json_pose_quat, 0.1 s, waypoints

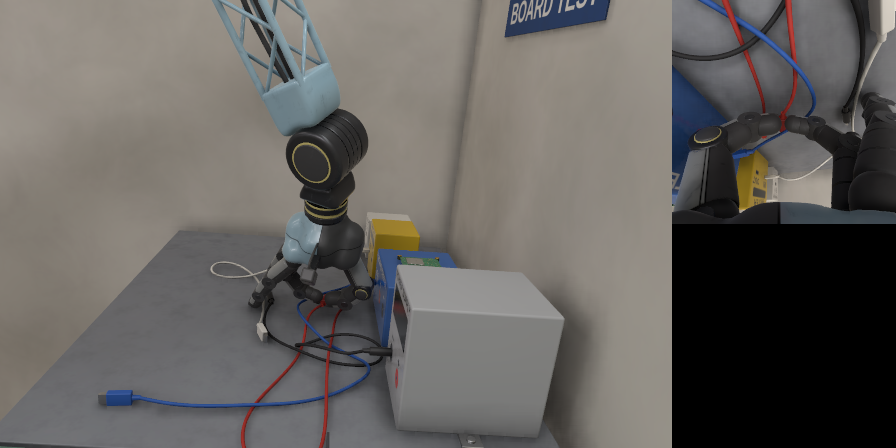R 831 -121 21, 23 28 -93, -68 73 6, 3, tips 0 -15 159, 30 103 173, 0 11 161, -30 100 174. Camera 413 -744 378, 55 79 -29, 83 -55 7
{"arm": {"position": [0.831, -0.121, 0.021], "rotation": [0.159, -0.353, 0.917, 0.094], "gripper": 0.003, "thumb": [0.000, -0.015, 0.159], "index": [0.030, 0.103, 0.173], "middle": [0.000, 0.011, 0.161], "ring": [-0.030, 0.100, 0.174]}}

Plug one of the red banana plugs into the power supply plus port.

{"arm": {"position": [0.822, -0.131, 0.021], "rotation": [0.160, -0.325, 0.928, 0.090], "gripper": 0.000, "thumb": [0.000, -0.002, 0.151], "index": [0.030, 0.099, 0.174], "middle": [0.000, -0.008, 0.149], "ring": [-0.030, 0.096, 0.175]}}
